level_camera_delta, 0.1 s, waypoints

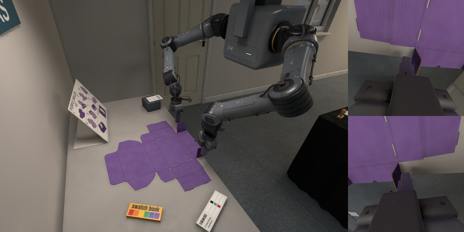R 33 687 994, 7 99 -14, -42 16 89, 0. L 167 687 706, -7 99 13, -42 -15 89, 0. Base. Camera 760, 1 55 84, 100 -2 0

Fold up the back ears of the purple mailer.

R466503509512500506501 L479503464487500495501 B500500500
